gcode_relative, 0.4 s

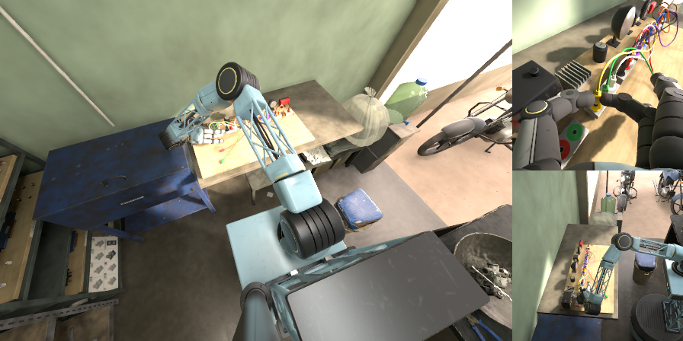R 812 198 75, 50 -70 -51, -79 -61 5, 6, tips 0 -16 157, 30 94 177, 0 13 159, -30 93 177. Camera 4 181 855, 49 -17 -86, -33 -94 0

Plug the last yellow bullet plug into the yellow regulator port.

G91 G1 X-0.2 Y0.3 Z-7.3 A0.0 B0.0 C0.0 S0.0
